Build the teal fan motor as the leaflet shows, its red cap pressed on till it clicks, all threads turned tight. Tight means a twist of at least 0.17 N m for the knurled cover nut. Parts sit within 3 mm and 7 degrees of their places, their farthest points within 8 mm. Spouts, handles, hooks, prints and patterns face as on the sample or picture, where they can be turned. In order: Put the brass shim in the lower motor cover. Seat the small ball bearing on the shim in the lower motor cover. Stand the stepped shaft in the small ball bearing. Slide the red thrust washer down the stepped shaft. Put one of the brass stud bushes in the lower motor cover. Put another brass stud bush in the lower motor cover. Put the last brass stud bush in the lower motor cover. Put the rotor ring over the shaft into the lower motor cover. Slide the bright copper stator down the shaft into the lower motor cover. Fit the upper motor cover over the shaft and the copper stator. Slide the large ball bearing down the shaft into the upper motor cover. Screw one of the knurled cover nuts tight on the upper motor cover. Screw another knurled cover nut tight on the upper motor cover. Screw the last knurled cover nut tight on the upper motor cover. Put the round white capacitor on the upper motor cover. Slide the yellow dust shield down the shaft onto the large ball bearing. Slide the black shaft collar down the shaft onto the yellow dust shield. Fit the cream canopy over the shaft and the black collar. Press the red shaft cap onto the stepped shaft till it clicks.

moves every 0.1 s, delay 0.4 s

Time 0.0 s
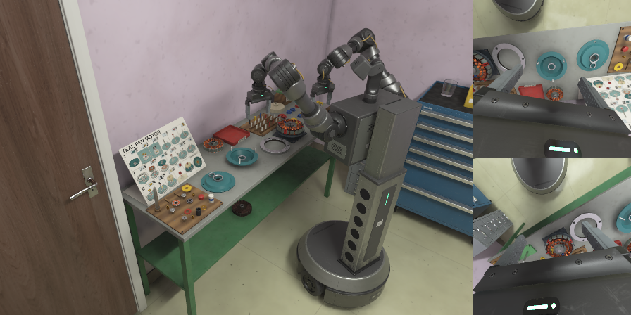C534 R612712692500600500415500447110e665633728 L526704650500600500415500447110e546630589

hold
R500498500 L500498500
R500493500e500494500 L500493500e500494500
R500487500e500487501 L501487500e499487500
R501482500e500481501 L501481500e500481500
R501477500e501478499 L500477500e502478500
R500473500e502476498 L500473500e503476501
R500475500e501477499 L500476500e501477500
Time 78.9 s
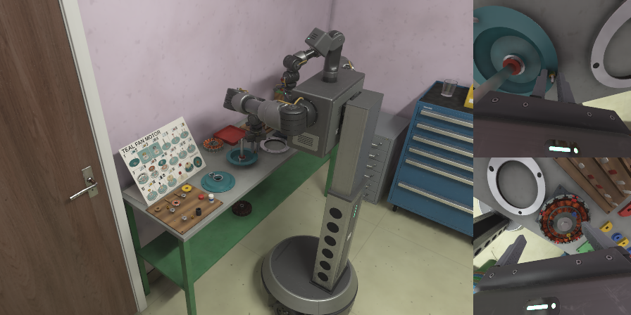C534 R576740734500600500481500598110e627646755 L525776677500600500596500528023e498676633

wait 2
L500492499
L500483499
L498471497
L495463492500501500506
L488469480500504500500
L481480467500507500500
L475492458499508500500
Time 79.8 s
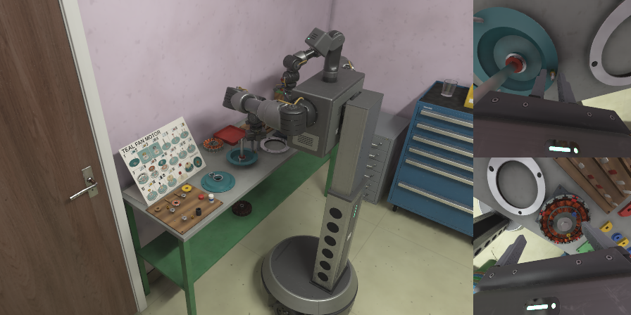C534 R576740734500600500481500598110e627645755 L525772677500600500596500528023e497673632

L472500454499508499500
L472503453500508499500
L472503453500508500500e469495459
L472504453499508500500e473495459
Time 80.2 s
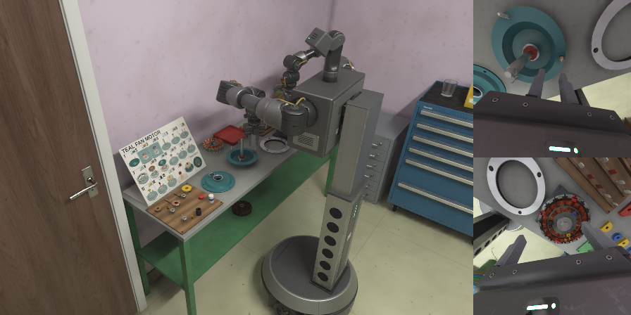C534 R576740734500600500481500598110e627646755 L519759667499600501598501521029e484663622

L473504454499508500500
L472503453500508500500
L472503453500508500500
L472503453500508500500
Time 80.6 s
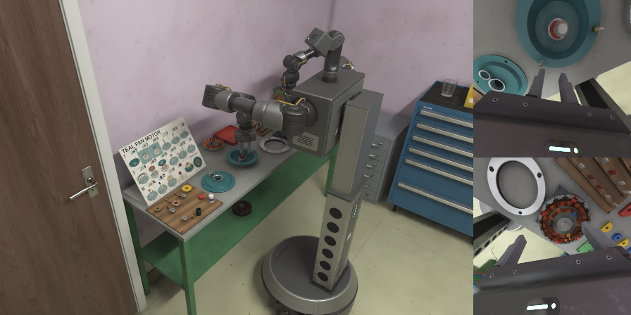C534 R576740734500600500481500598110e627645755 L507760647500600501600500509029e471661604

L471503452499508500500
L472503453499508500500e489497447
L472504453500509500500e493496447
L472504453500509500500
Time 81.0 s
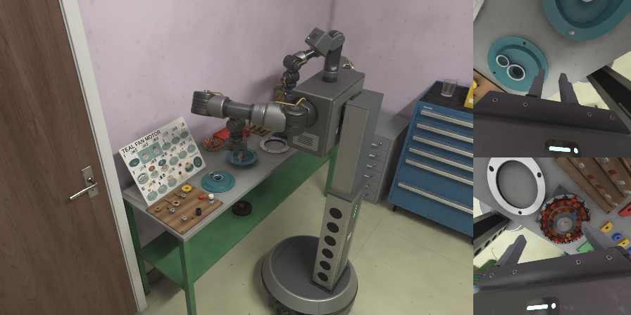C534 R576740734500600500481500598110e627645755 L497762629500600501600500498029e464661588

L472503454500508500500e499505440
L472503453500508500500e503508438
L472504452500508500500e507505441
L473504453499508500500e511503445
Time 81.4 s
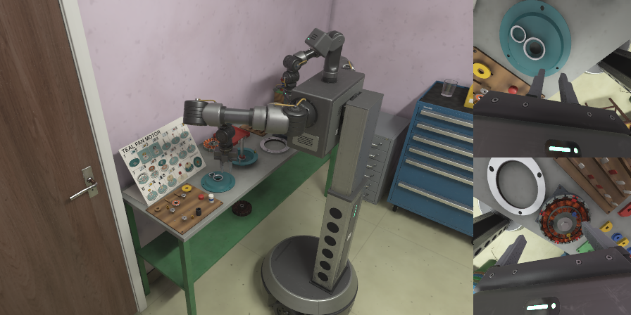C534 R576740734500600500481500598110e627646755 L485763609500600500599500485029e459660565

L472502454499508500500e513504447
Re500500500 L472503454500509500500e517507450
L472503453500509500500
L472503452500508500500
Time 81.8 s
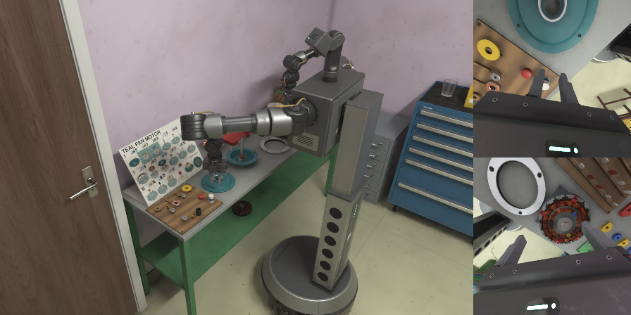C534 R576740734500600500481500598110e627646755 L473765588500600501596500474029e461662538

L472504454500508501500
L476508460500508501500
L481512468499507500500
L488515481
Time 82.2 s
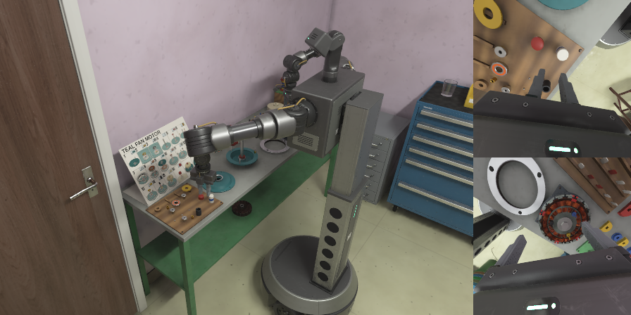C534 R576740734500600500481500598110e627645755 L461766568501600500592500462029e468664517

L495515492
L498510498
hold
hold
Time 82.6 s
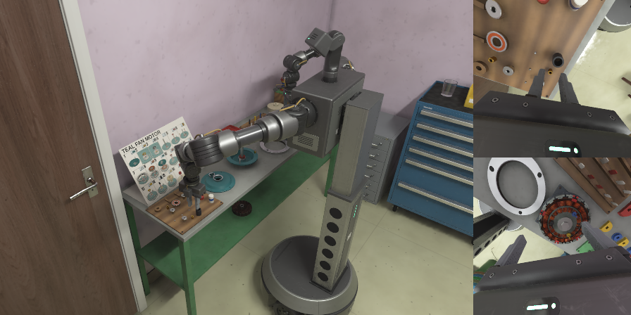C534 R576740734500600500481500598110e627646755 L450769551500600500588500452029e474666506

hold
hold
L500507500
L500515500
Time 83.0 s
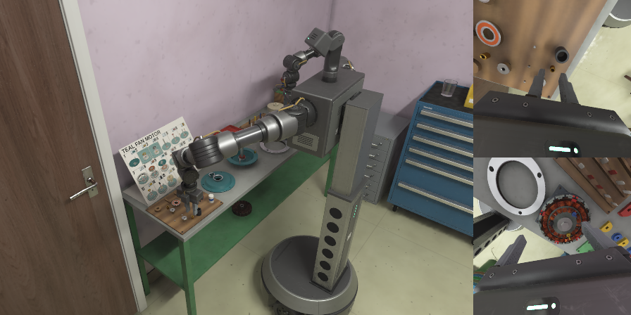C534 R576740734500600500481500598110e627646755 L449774548500600500587499451029e473667507

L500519500
L500516501
L500510500
hold
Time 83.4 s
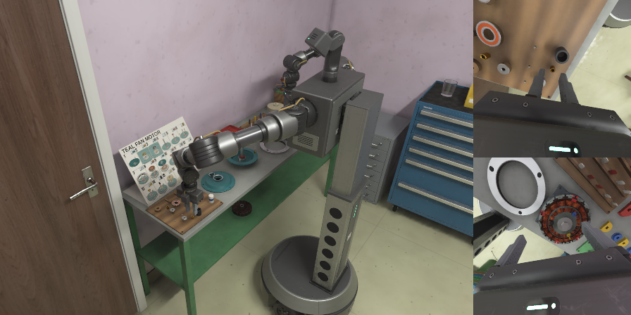C534 R576740734500600500481500598110e627646755 L449775549500600500587500451029e473668507

hold
L500499500500500501480
hold
hold
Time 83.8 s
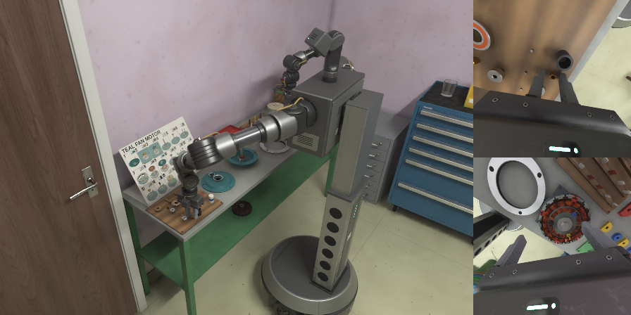C534 R576740734500600500481500598110e627646755 L449782549500600500587499451029e472670510

hold
hold
hold
L500500500500500500497
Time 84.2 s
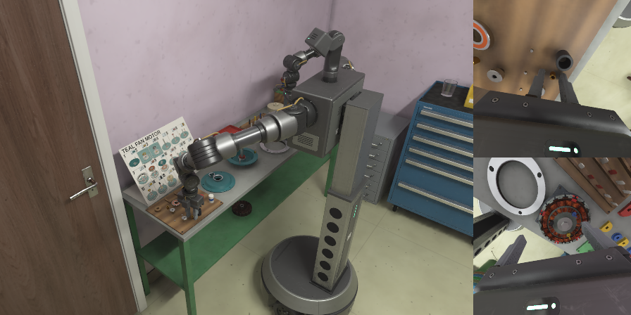C534 R576740734500600500481500598110e627646755 L449782549500600500587500451025e472671509

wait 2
L500492500
L501482501
L502469504
L504462510
L508467525500496499500
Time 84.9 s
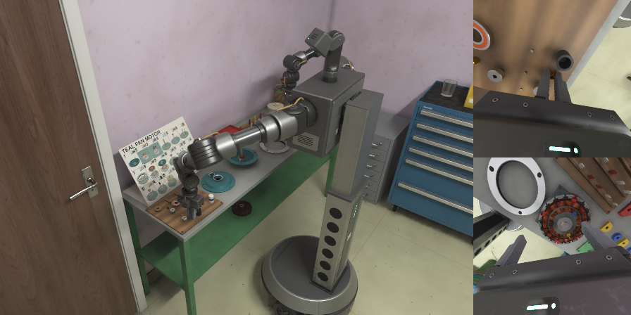C534 R576740734500600500481500598110e627646755 L449780549500600500587500451011e472670509

L512478539500492499500
L515489548500491500500
L516495551500491500500
L517497553500491500500
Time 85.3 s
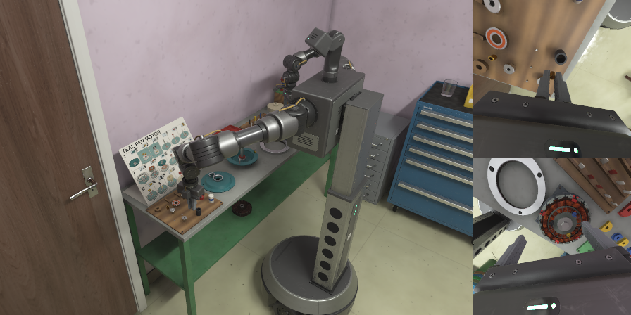C534 R576740734500600500481500598110e627646755 L450768552499600500588501452011e474666506

L518498553500491500500
L518498553500491499500
L518498554500491499500e487500554
L517497554500491500500
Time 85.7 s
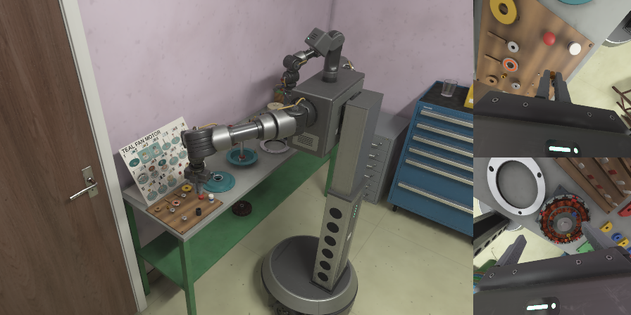C534 R576740734500600500481500598110e627646755 L456763572500600500593500464011e467665517

L517497553501491500500
L517498552501492500500
L517498552500492500500
L517497552500491500500
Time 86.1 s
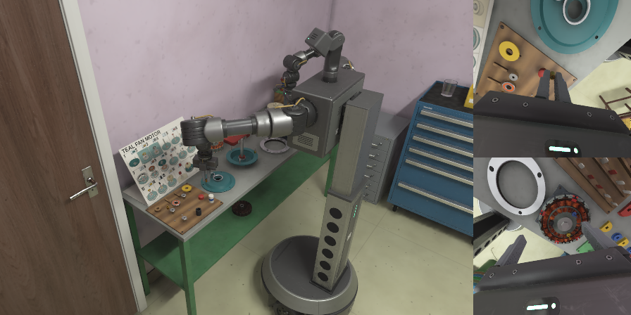C534 R576740734500600500481500598110e627645755 L465762598500600500598500478011e459666545

L517497553500491500500
L517498553500491500500e510501553
L517498553501491500500e513499553
L517497553501491500500e516495554
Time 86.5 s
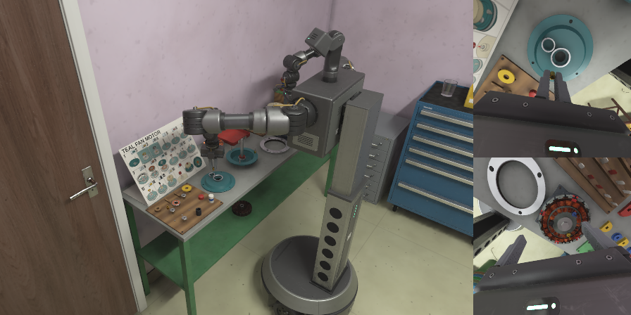C534 R576740734500600500481500598110e627645755 L472761621500600500600500491011e459667567

L518496553500491500500e521493554
L517497552500491501500e524496551
L517497553501492501500
L517498552501492500500
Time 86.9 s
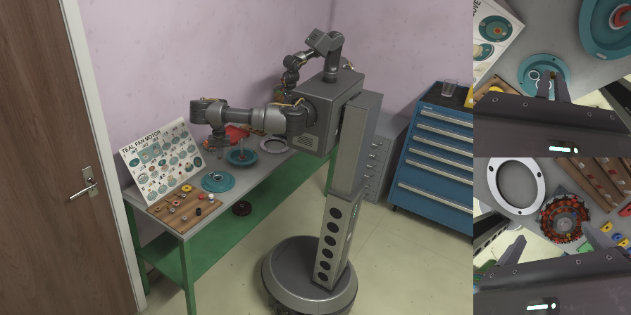C534 R576740734500600500481500598110e627646755 L478760641500600500600500503011e463667585

L517498551500491500500e535499545
L514503544500492500500e535498541
L512507537501494500500
L507512522501496501500
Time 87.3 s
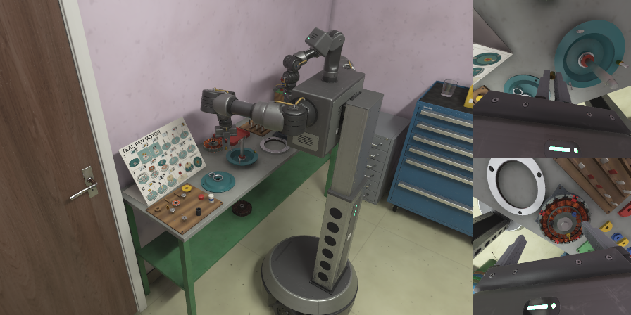C534 R576740734500600500481500598110e627646755 L486759664500600500599500516011e473666607

L503515509
L500511502
hold
hold
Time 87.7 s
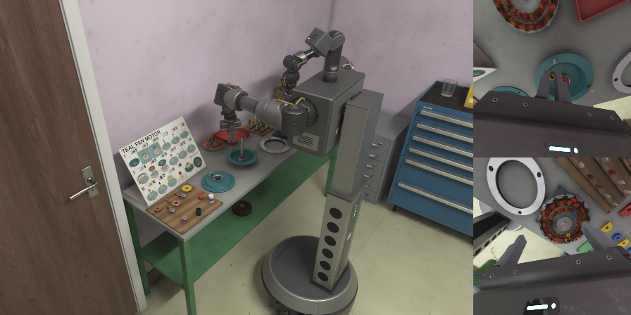C534 R576740734500600500481500598110e627646755 L491761682501600500596499526011e487667625

hold
L499504499
L498509498
L499513498
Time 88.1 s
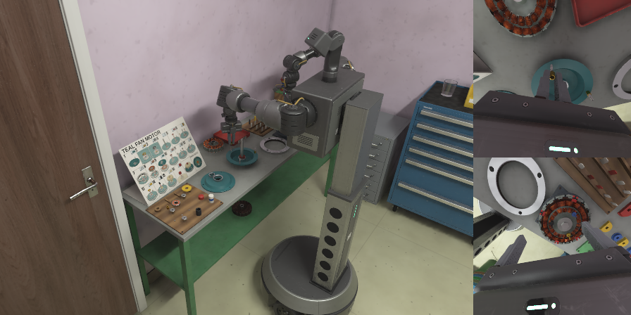C534 R576740734500600500481500598110e627646755 L492765683500600500596500527011e490670627

L500515499
L500515500
L500515500
L500513500
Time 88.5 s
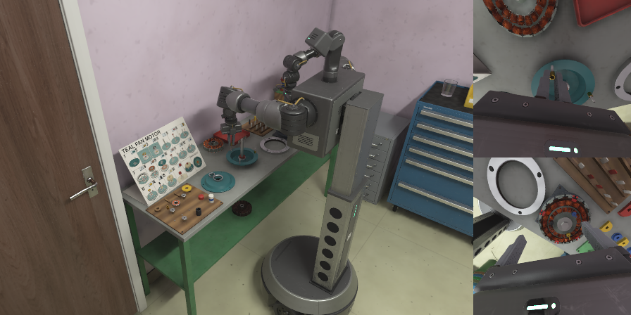C534 R576740734500600500481500598110e627646755 L491767683500600500596500527011e490671627

L500511499
L500506499
hold
hold
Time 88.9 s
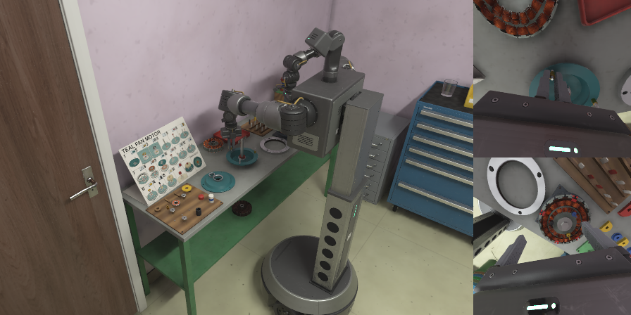C534 R576740734500600500481500598110e627646755 L491774683500600500596500527011e492676628

L500500500500500500512
hold
hold
hold
hold
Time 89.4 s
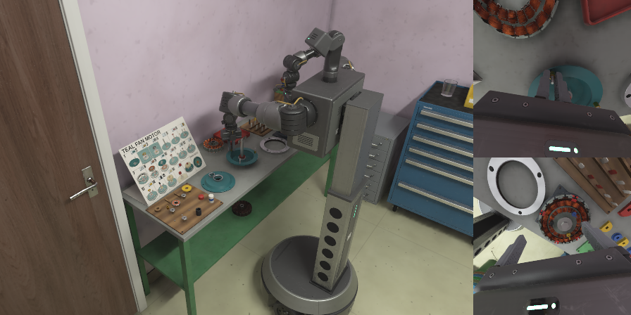C534 R576740734500600500481500598110e627646755 L491776683500600501596500527011e493678628

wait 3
L500492500
L500482499
L498470496
L495463491
L487469480500504500500
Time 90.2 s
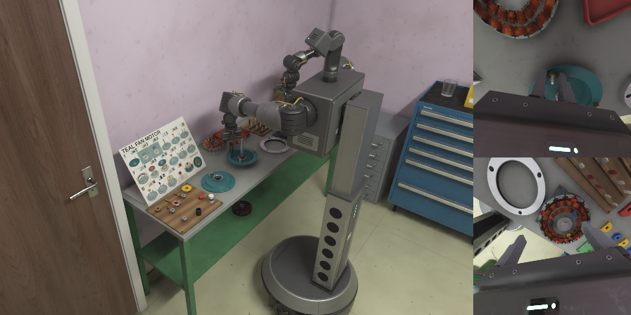C534 R576740734500600500481500598110e627646755 L491776683500600500596500527023e493678628

L480480468499507499500
L474492459499508499500
L471500455500509499500
L471504453500509500500
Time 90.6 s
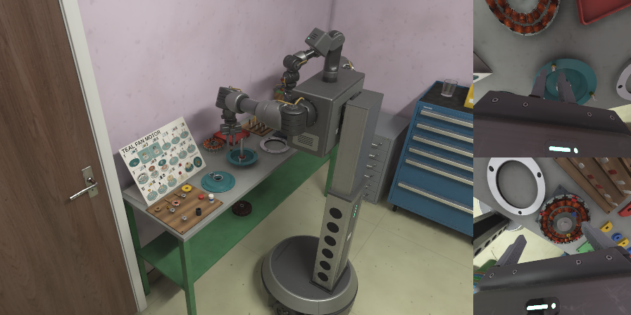C534 R576740734500600500481500598110e627646755 L490763680499600501596500526023e485667623

L471504453500509500500
L471503453500509500500
L471503453499509500500e480494459
L472503454499509500500e484492461
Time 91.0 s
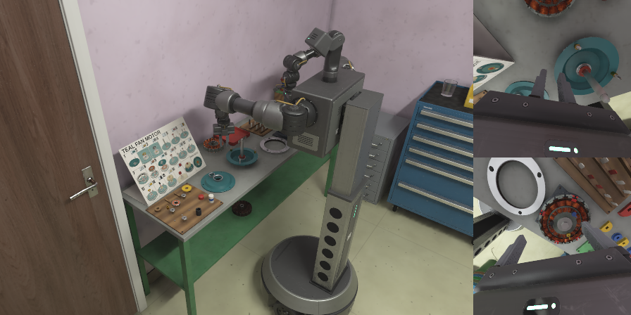C534 R576740734500600500481500598110e627646755 L480760665500600500599500516023e475664610

L472504454500509499500e488494460
L470503453500509500500
L471503453500509500500
L471503454500509500500
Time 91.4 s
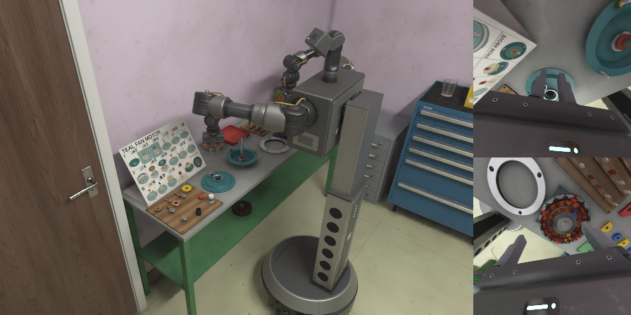C534 R576740734500600500481500598110e627646755 L468761645500600500600500502023e465662591

L471504453500508500500
L471503454500508500500
L471503454499509500500e498503463
L471503454500509500500e500505463
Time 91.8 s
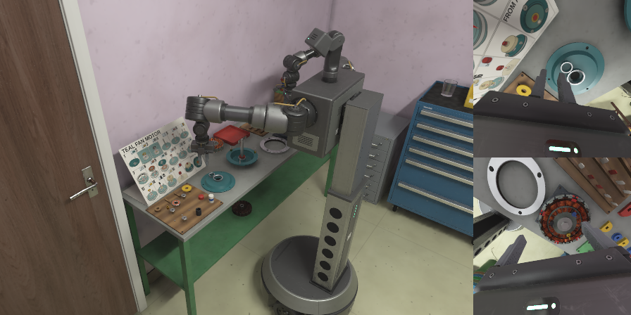C534 R576740734500600500481500598110e627646755 L455763625500600500599500488023e460660573

L471504453500509500500e501504465
L471503453500509500500e502506467
L471504454499509500500e502507472
L471503453499509500500
